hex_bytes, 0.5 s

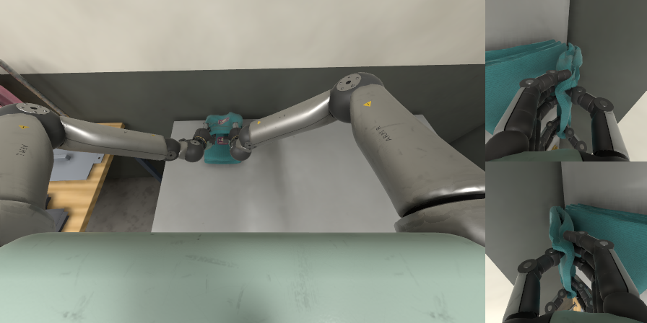R -35 643 526, -12 57 81, 2 82 -57, 4, tips 0 -7 143, 23 5 144, 0 14 147, -23 8 145. L -156 643 524, 7 56 82, -2 -83 56, 4, tips 0 5 142, 23 -2 143, 0 -16 148, -23 -8 146. Base. Head 0 60. Camera 1584, 0 87 49, 100 0 0

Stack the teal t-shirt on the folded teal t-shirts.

80192679683B7D97F5FFF8008008008008008008008008008008008007EF6CC7847B681980DFFF800800800800800800800800800800800800800800800800800
